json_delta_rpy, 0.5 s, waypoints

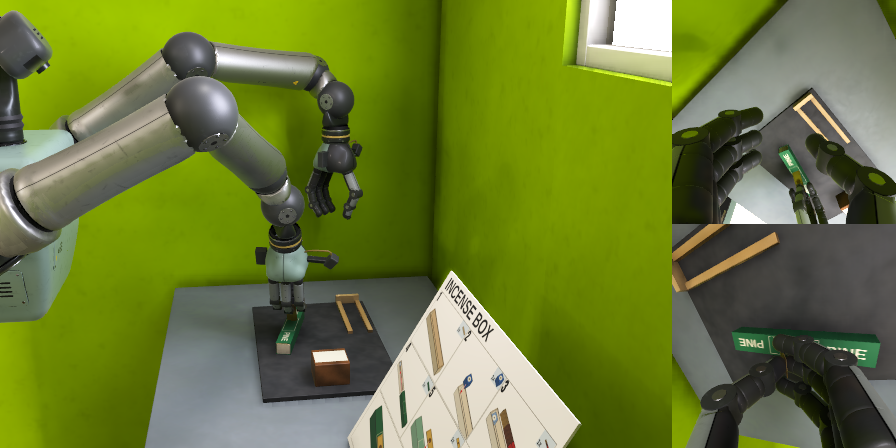R 524 76 78, 8 34 -94, -23 -91 -35, 0, tips 0 -6 144, 23 0 145, 0 7 147, -23 -2 145. L 640 274 209, 0 0 -100, 70 -71 0, 40, tips 0 30 145, 23 -28 146, 0 -28 147, -23 -28 147. Base. Camera 414 -1299 637, 14 95 -28, 99 -14 0

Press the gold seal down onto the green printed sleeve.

{"right": {"position": {"x": -0.5, "y": -1.7, "z": -9.3}, "rotation": {"roll": -3.8, "pitch": 0.6, "yaw": 0.0}, "thumb": {"thumb_x": 0.0, "thumb_y": 4.6, "thumb_z": -2.2}, "index": {"index_x": 0.0, "index_y": 0.7, "index_z": 0.0}, "middle": {"middle_x": 0.0, "middle_y": -8.5, "middle_z": -3.3}, "ring": {"ring_x": 0.0, "ring_y": -0.1, "ring_z": 0.0}}, "left": {"position": {"x": -0.4, "y": 0.7, "z": 0.1}, "rotation": {"roll": -0.2, "pitch": -0.1, "yaw": 0.0}, "thumb": {"thumb_x": 0.0, "thumb_y": 0.8, "thumb_z": -0.1}, "index": {"index_x": 0.0, "index_y": -0.1, "index_z": -0.1}, "middle": {"middle_x": 0.0, "middle_y": -0.1, "middle_z": -0.1}, "ring": {"ring_x": 0.0, "ring_y": -0.3, "ring_z": -0.1}}, "base": {"forward": 0.0, "left": -0.2, "turn_left": 0.0}}
